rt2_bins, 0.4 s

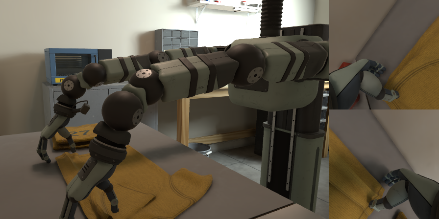R 698 -183 26, -24 0 -97, 97 0 -24, 60, tips 13 3 105, 18 75 105, 4 76 105, -10 76 102. L 699 182 23, -24 0 -97, -97 1 24, 61, tips 13 -3 104, 18 -77 105, 4 -76 106, -10 -76 102. Base. Camera 818 638 310, -49 -85 -19, -87 50 1

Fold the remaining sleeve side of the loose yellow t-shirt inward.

0 130 129 141 129 118 128 63 128 128 128 128 128 128 128 128 128 128 128 128 130 128 141 128 118 128 65 128 128 128 128 128 128 128 129 128 128 128 128 128 128 128
